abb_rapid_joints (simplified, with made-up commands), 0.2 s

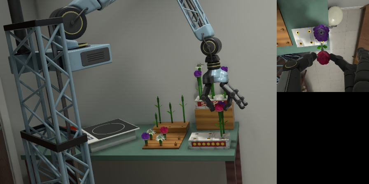R joints 15 59 -21 108 41 20 2, 567 -345 206, -3 -7 -100, 38 -92 6, 37, tips 0 -32 176, 30 111 167, 0 28 178, -30 110 168. Torso joints 847. Camera -715 -1321 666, 63 75 -21, 74 -66 -13
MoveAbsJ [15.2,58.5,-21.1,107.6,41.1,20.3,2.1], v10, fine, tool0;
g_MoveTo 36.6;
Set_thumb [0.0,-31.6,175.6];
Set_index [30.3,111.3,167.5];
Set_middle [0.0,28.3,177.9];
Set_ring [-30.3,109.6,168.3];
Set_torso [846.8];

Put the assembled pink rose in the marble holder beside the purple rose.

MoveAbsJ [14.8,58.6,-20.9,107.2,41.0,19.8,1.9], v30, fine, tool0;
g_MoveTo 21.2;
Set_thumb [0.0,-29.4,174.9];
Set_index [30.3,110.4,167.8];
Set_middle [0.0,24.8,176.9];
Set_ring [-30.3,109.9,168.1];
